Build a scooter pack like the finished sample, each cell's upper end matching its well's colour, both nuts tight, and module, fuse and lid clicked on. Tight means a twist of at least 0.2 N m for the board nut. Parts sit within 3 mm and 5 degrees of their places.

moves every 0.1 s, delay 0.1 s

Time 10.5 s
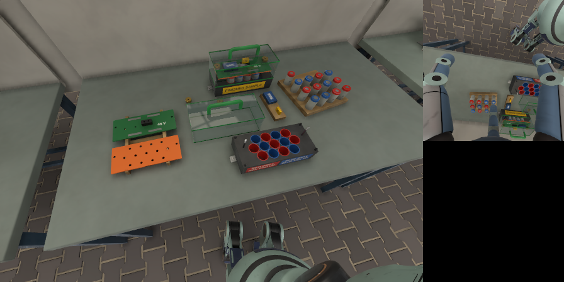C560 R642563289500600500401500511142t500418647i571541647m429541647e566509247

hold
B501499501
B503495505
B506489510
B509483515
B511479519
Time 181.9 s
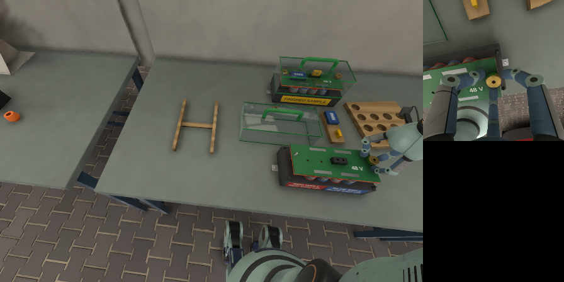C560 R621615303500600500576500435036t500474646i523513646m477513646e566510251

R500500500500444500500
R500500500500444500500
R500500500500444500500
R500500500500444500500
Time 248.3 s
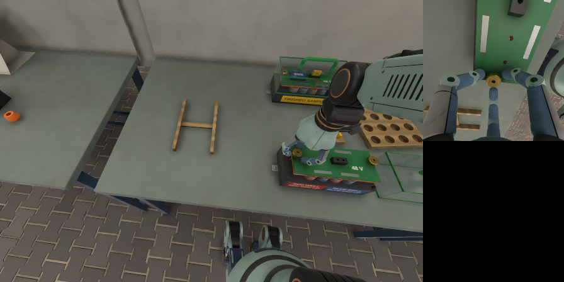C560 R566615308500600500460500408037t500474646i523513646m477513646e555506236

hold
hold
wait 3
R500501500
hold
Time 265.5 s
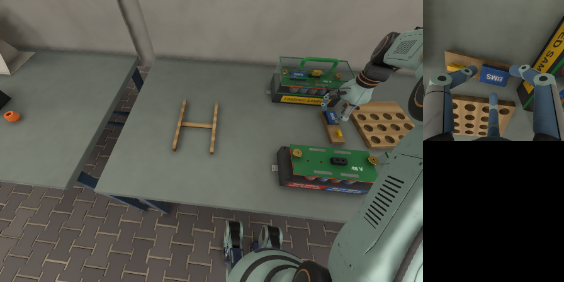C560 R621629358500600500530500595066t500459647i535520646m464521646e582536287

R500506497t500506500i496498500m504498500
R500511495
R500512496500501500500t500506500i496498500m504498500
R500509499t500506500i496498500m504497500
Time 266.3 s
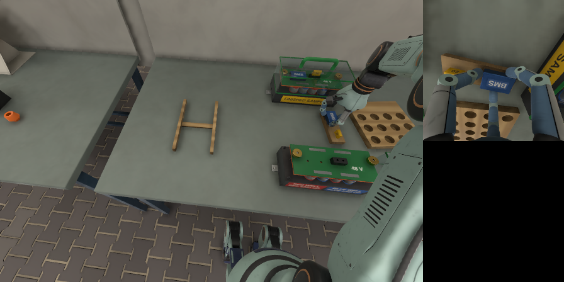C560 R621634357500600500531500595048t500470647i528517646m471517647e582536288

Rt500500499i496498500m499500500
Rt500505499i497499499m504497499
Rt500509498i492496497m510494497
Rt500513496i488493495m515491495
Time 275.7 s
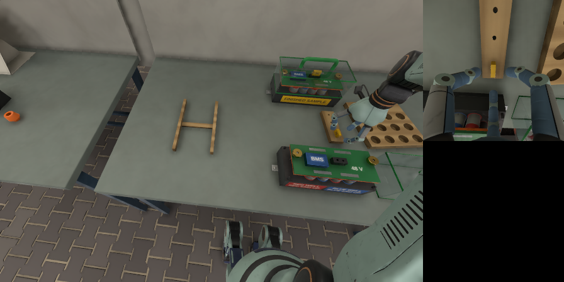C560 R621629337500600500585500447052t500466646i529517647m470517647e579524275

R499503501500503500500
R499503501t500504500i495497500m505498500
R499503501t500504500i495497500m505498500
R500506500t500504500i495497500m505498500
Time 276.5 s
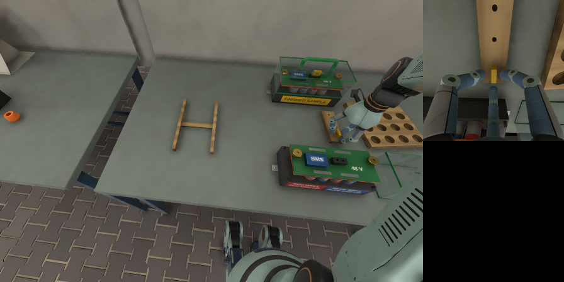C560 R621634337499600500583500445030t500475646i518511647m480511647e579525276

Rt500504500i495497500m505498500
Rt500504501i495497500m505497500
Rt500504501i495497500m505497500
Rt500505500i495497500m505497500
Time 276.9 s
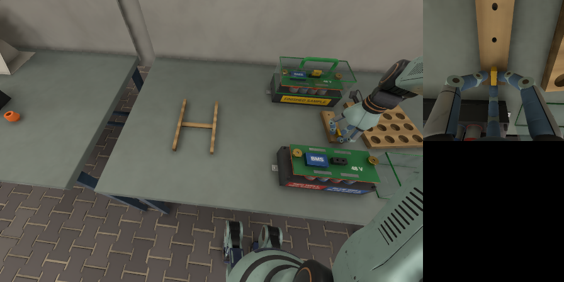C560 R621635338500600500583500445018t500480647i513507647m486508647e580526277

Rt500506500i495497500m505497500
Rt500506499i494497499m505497499
Rt500503498i495497497m504498497
Rt500508496i488493492m511494493
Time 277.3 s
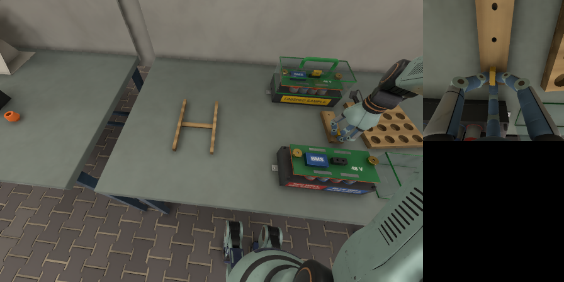C560 R621635338500600500583500445010t500485647i510506648m489506648e580526277

Rt500513493i482489487m518490488
Rt500515492i481488486m519489487
R500498500i481489487m518490488
R500489500
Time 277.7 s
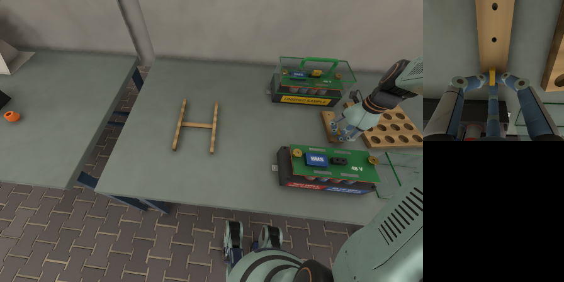C560 R621635337499600500583500445007t500486646i508505646m491505646e580526277

R499477498500498500500
R494466490500485500500
R487461481500470500500
R480465470500458500500
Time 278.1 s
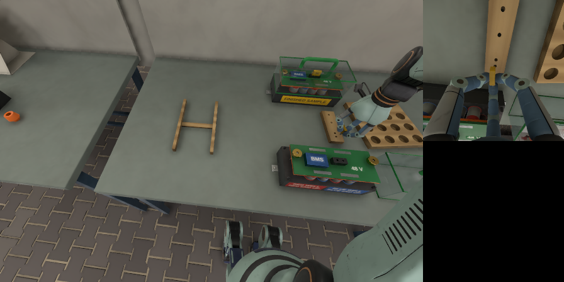C560 R619623334500600500591500459007t500486646i508505646m491505646e577522272

R475472461500451500500
R472476457499447501500
R472477457499447501500
R473478459499449501500
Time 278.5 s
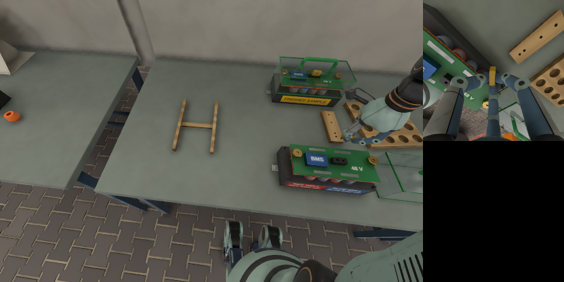C560 R608611318500600500595500531007t500486646i508505646m491505646e565511256

R474482462499454500500
R480492471499467500500
R487501480499481501500
R494504491499492501500
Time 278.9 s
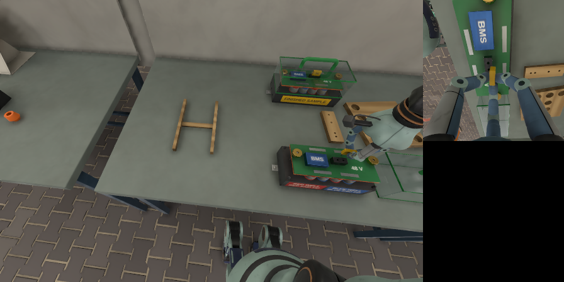C560 R599605303500600501562499579007t500486646i508505646m491505646e554506239

hold
Ri482488487m517491490
R500500500
hold
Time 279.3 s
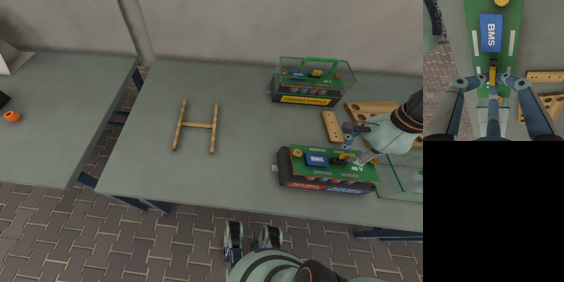C560 R598606302500600500559500581007t500486646i508505646m491505646e553506238

R501502500500499502500
R501505501500498504500
R502506502500498504500
R501505502500498504500
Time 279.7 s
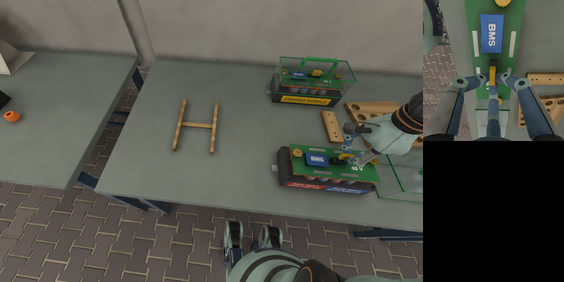C560 R598608302496600500557503582007t500486646i508505646m491505646e554506239

R501505500
R500506500
R500506500
R499506500
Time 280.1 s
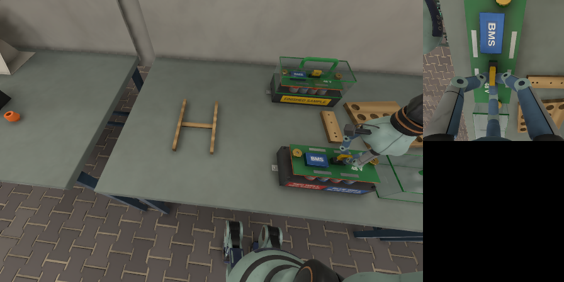C560 R598610302493600500556504583007t500486646i508505646m491505646e556507242

R499499500
hold
R500498500
hold
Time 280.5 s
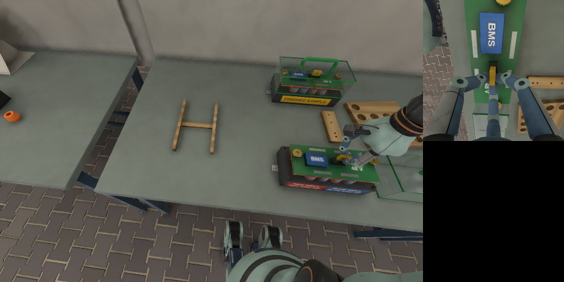C560 R598610302493600500556504583007t500486646i508505646m491505646e556507242

hold
hold
R500501500t500522487i473482477m527486480
R500503500t500530479i465478464m535481467
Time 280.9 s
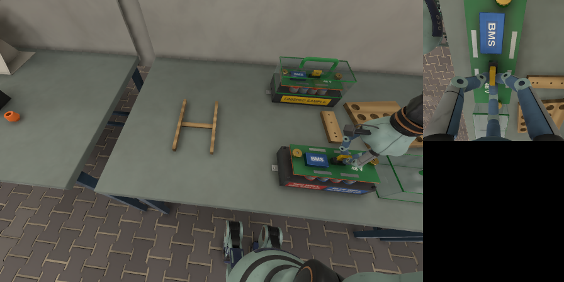C560 R598610302493600500556504583006t500486646i508505646m491505646e556507241

R500505500i464478463m535481467
R499507500
R499507500
R499508500i465477463
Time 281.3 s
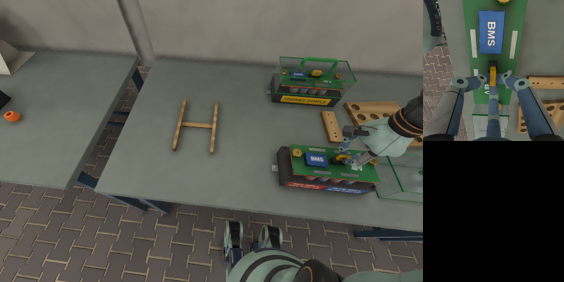C560 R598611302494600500556504583005t500488645i507505646m492505645e556507242

R499510500
R499510500
R499508500i465479464m534480466
hold
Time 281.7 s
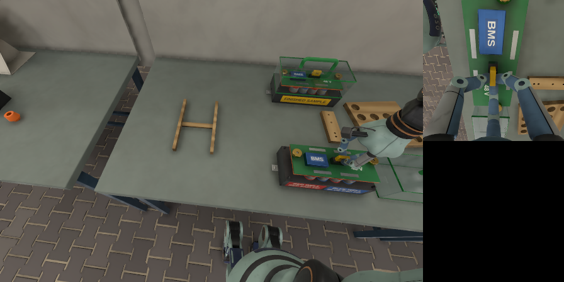C560 R598612303494600500556504583004t500488645i507505646m492505645e557507243

hold
R499505500
R499502500
R499500500
R499498500
R499497500
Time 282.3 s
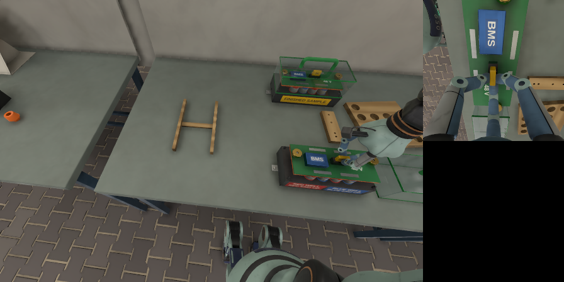C560 R598612302493600500556504583004t500488645i507505646m492505645e556507242

hold
hold
Rt500523486i471482475m528484477
R500497500t500508496i489493493m511494494
Rt500499500i501500500m499500500
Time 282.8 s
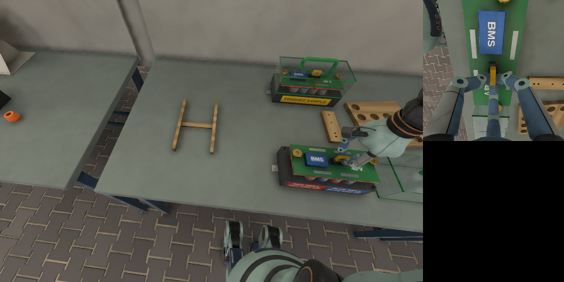C560 R598612302494600500556504583005t500487645i507505646m492505645e556507242

Rt500497500i502501500m498501500
Rt500496499i504502499m496502499
R501498500t500483500i518509499m484509500
R508494499500498500500i518509500
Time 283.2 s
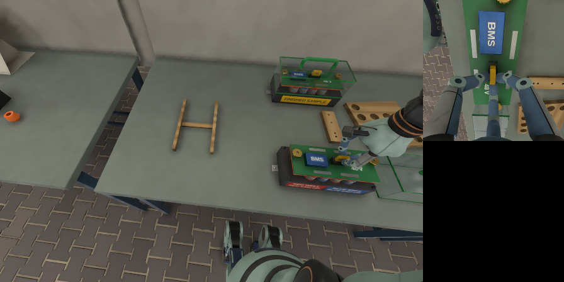C560 R598611302493600500556504583012t500483645i510507646m489506646e556507242

R519489498500497500500t500491501i512506500
R535488496500494499500m495503501
R548491495500491499500
R557493494500489498500
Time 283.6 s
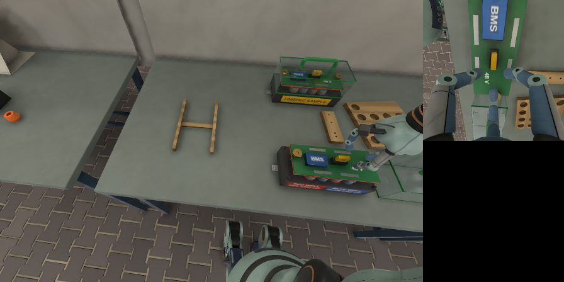C560 R607607301494600500552503586044t500469646i526515646m475515646e558507244

R561494494500488498500i500500501
R563495493500487498500
R563495493500487498500
R564495493500487497500
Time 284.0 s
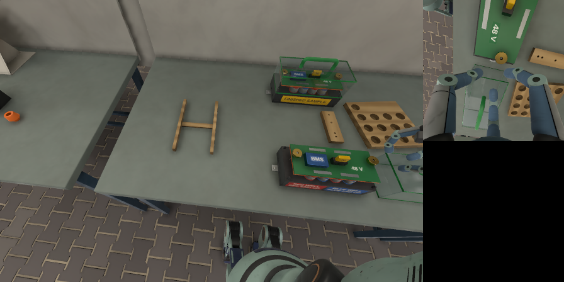C560 R633604299495600499536502593044t500470647i526515647m474515647e570511252

R563495493500488497500
R559497493501489498500
R553500494501490498500
R538505496500493498500
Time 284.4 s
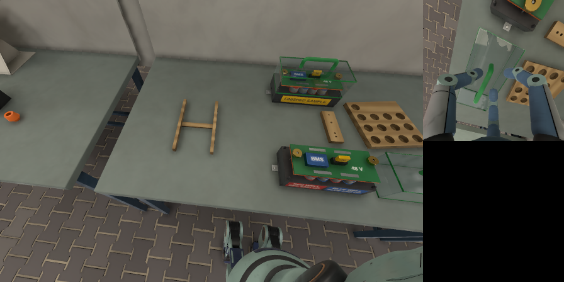C560 R659602296498600499518501598044t500470647i526515647m474515647e587517257

R524508498500496498500
R512506500
R504503500500499499500
hold
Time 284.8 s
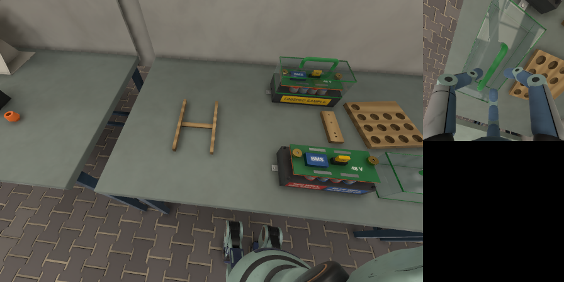C560 R672604295500600500511500599044t500470647i526515647m474515647e595522259

hold
R500512499t500505500i495497500m504497500
R501523498500501500500
R501525499t500505500i495497500m505497500
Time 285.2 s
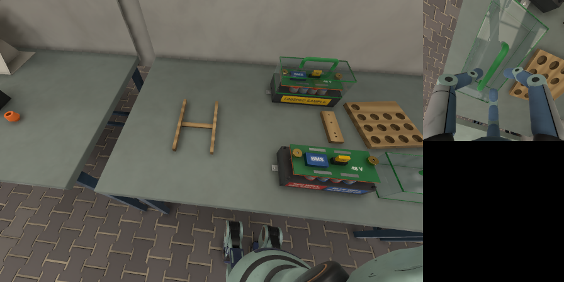C560 R672606295500600500510500599042t500471647i525514647m475515647e596523259

R500519500t500505500i495497500m505498500
R499511500t500505500i495497500m505498500
Rt500505500i495497500m505497500
Rt500505500i495497500m505497500
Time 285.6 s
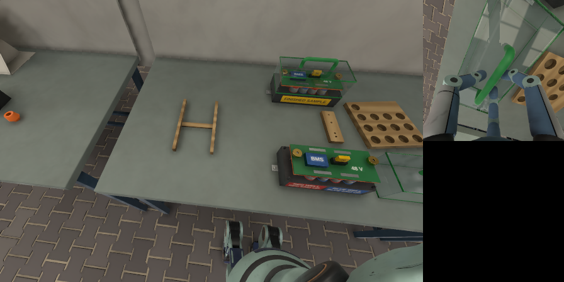C560 R672615294500600499511501599028t500478647i519511647m481511647e597524260

R500500500t500505500i495497500m505497500
Rt500505500i495497500m505497500
Rt500505500i494497499m505497500
Rt500505500i494497499m505497499
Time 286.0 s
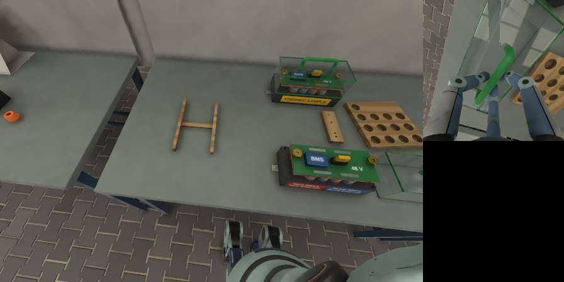C560 R672615294500600499511501599015t500484647i513507647m486508647e597524260

Rt500505500i495497500m505497500
Rt500499500i496497500m505497500
Ri495497500m505497500
Rt500502499i498499499m502499499
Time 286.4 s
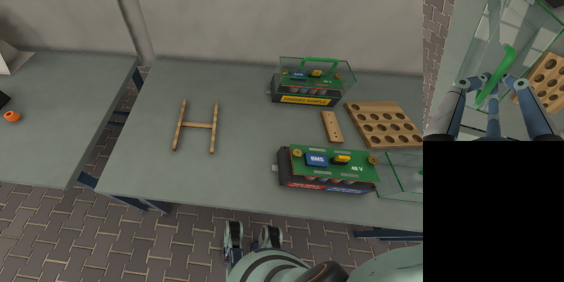C560 R672615294500600499511501599005t500487647i507505647m491505647e597524260

Rt500509497i493496495m507496495
Rt500513495i487492491m513493491
Rt500515492i484490488m516491488
Rt500513493i484491489m515491489
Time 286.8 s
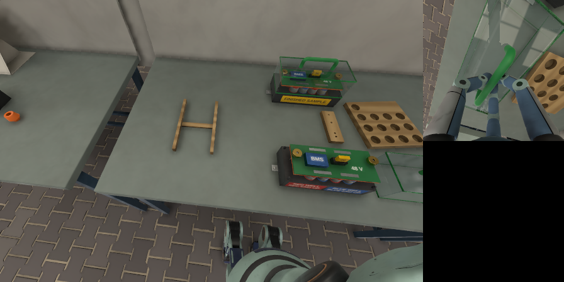C560 R672615294500600499511501599000t500489647i506503646m494504646e597524260

R500497500t500513493m515491490
R500488500
R500476500
R500463500
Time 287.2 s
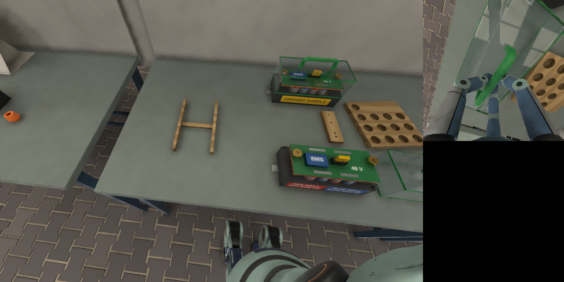C560 R672612294500600499511501599000t500490646i505503646m494503646e597524260

R500452500
R496445502
R488446505
R471462513
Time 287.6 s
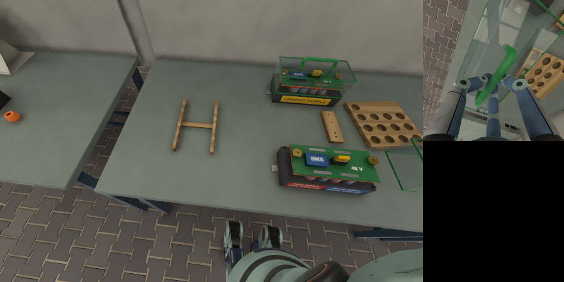C560 R671591295500600500511500599000t500490646i505503646m494503646e594521258

R454480521
R445490525
R443492523
R442493517
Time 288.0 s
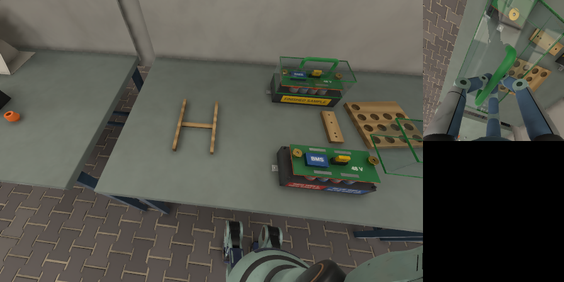C560 R651583304501600499511501599000t500490646i505503646m494503646e581515256

R441493511
R439492507
R440491504
R441492499500499501500
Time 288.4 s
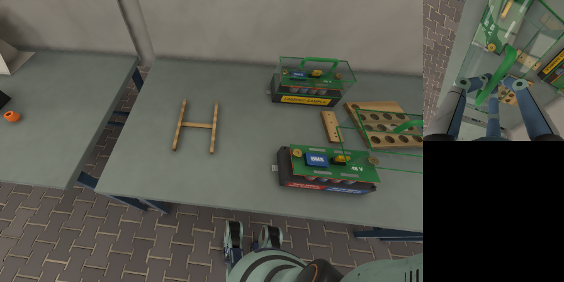C560 R625580308501600499511500599000t500490646i505503646m494503646e565509249

R442492493
R445493491
R453495491
R467503494
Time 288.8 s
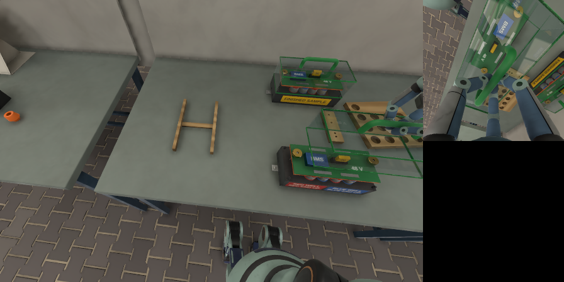C560 R601577305501600500510500599000t500490646i505503646m494503646e552506236

R481509497
R492507499
R498502499
hold
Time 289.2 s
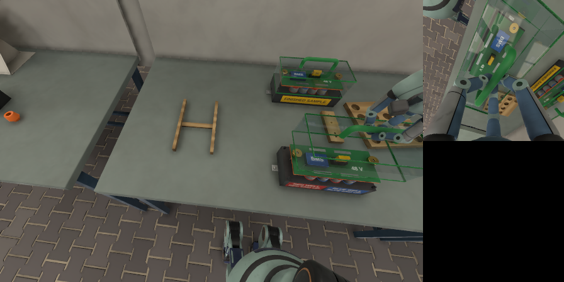C560 R593580304500600499510501599000t500490646i505503646m494503646e549505230

R500499500
R500500500
R500507500
R500514500
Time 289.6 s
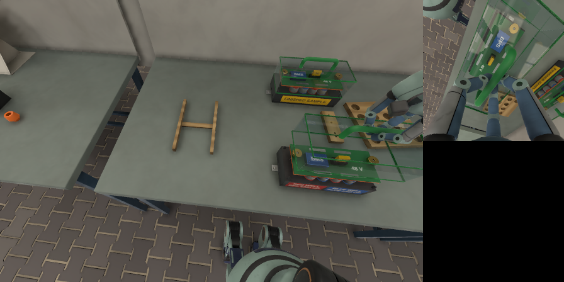C560 R593580303500600500510501599000t500490646i505503646m494503646e549505230

R499519500499499500500
R499522500
R499523500499500499500
R499521500
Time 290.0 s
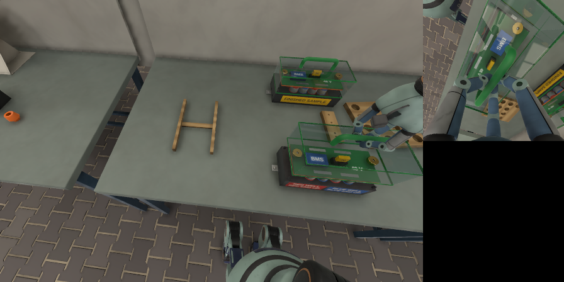C560 R593590303500600498510502600000t500490646i505503646m494503646e550505232

R499517500500500500500
R500513500
R500506499
hold
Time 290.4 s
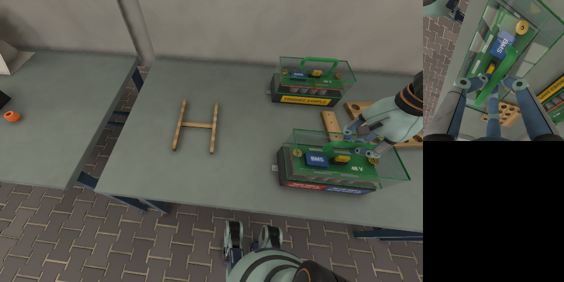C560 R593597303500600498510502599000t500490646i505503646m494503646e551505234

R500499500
R500499500
R500499500
R500502500
